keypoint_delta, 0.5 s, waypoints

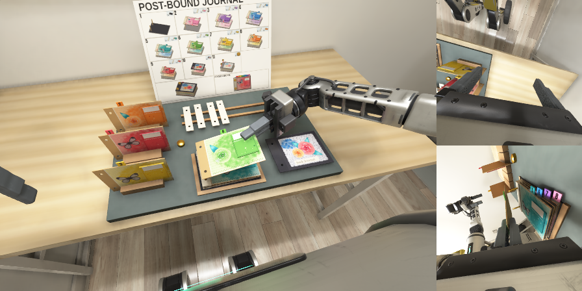R 69 372 295, -82 21 -53, 22 97 5, 4. L -324 259 87, 0 100 0, -96 0 -26, 110. Base. Head -15 54. Camera 1258, 0 81 58, 100 0 0

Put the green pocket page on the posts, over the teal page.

R498514500501505500499497500 B500500500 E501500
